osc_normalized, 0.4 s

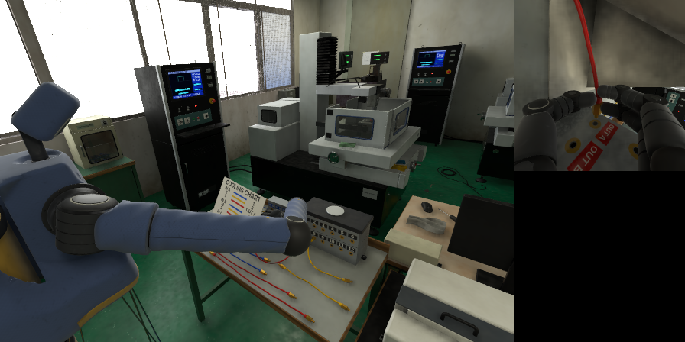R 893 -117 913, 4 80 -60, 0 60 80, 3, tips 0 -16 160, 15 6 160, -15 13 160. Base. Camera -15 -938 1787, 67 63 -40, 66 -74 -7

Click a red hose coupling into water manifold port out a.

[0.015, -0.007, -0.006, -0.004, -0.040, -0.007, 1.00, 0.000, -0.007, 0.007, 0.000, 0.007, 0.007, 0.000, 0.006, 0.000, 0.000, 0.000, 0.000]
